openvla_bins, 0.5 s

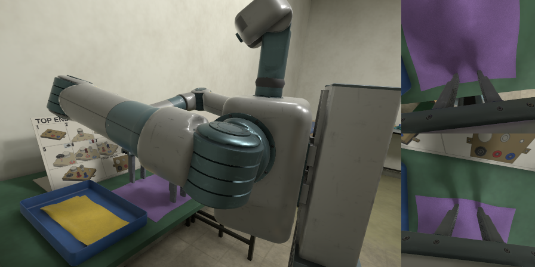R -267 188 969, -7 97 23, 58 -14 80, 47. L -83 231 843, -7 97 23, 58 -14 81, 47. Base. Camera 448, 8 -97 -23

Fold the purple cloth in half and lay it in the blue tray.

127 134 129 128 128 128 66 127 134 128 127 128 128 63 128 128 128
